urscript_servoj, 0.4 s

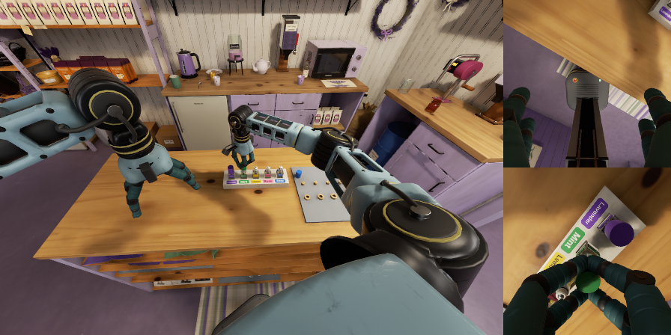R joints 66 42 -67 72 -108 90 -163, 557 -284 120, 0 0 -100, 99 16 0, 0, tips 19 -5 131, 19 6 131, -19 6 130, -19 -5 130. L joints 104 18 -86 96 -76 97 -10, 409 8 313, 0 0 -100, 0 -100 0, 112, tips 19 66 131, 19 -66 131, -19 -66 131, -19 66 131. Torso joints 834. Head -33 47. Camera 113 -37 637, 57 -37 -73, -54 -84 0
servoj([1.1553, 0.7304, -1.1745, 1.2517, -1.8908, 1.5782, -2.8437]) # right
rq_move(255) # right
set_thumb([0.019, -0.005, 0.131]) # right
set_index([0.019, 0.006, 0.131]) # right
set_middle([-0.019, 0.006, 0.130]) # right
set_ring([-0.019, -0.005, 0.130]) # right
servoj([1.8111, 0.3108, -1.5025, 1.6793, -1.3275, 1.6895, -0.1802]) # left
rq_move(0) # left
set_thumb([0.019, 0.066, 0.131]) # left
set_index([0.019, -0.066, 0.131]) # left
set_middle([-0.019, -0.066, 0.131]) # left
set_ring([-0.019, 0.066, 0.131]) # left
set_torso([0.834])
set_head([-0.5748, 0.8213])

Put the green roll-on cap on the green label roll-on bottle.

servoj([1.1362, 0.7206, -1.1924, 1.2304, -1.8984, 1.5393, -2.9367]) # right
set_thumb([0.018, 0.006, 0.125]) # right
set_index([0.019, -0.011, 0.123]) # right
set_middle([-0.019, -0.008, 0.123]) # right
set_ring([-0.019, 0.010, 0.122]) # right
